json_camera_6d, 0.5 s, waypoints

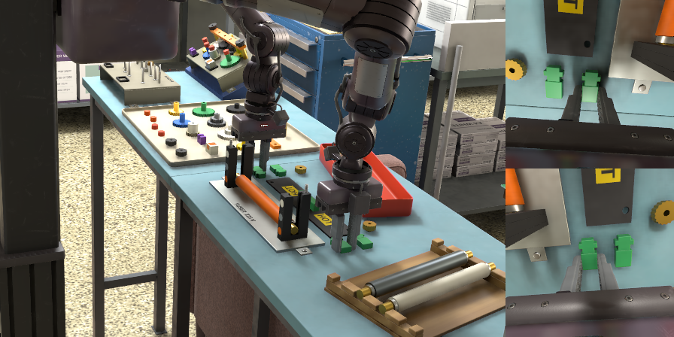R 167 136 1536, -6 93 38, 91 -11 41, 21. L 7 -2 1856, -6 93 37, -91 10 -40, 21. Base. Camera 706, 6 -93 -37
{"right": {"position": [0.167, 0.136, 1.536], "rotation": [-0.418, -0.364, 0.833, 0.907, -0.109, 0.407], "gripper": 0.021}, "left": {"position": [0.007, -0.002, 1.856], "rotation": [0.412, 0.365, -0.835, -0.909, 0.102, -0.404], "gripper": 0.021}, "base": [0.000, 0.000, 0.000]}

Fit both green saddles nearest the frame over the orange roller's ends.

{"right": {"position": [0.155, 0.040, 1.498], "rotation": [-0.418, -0.364, 0.833, 0.907, -0.110, 0.407], "gripper": 0.012}, "left": {"position": [0.003, -0.093, 1.804], "rotation": [0.412, 0.365, -0.835, -0.909, 0.102, -0.404], "gripper": 0.012}, "base": [0.000, 0.000, 0.000]}
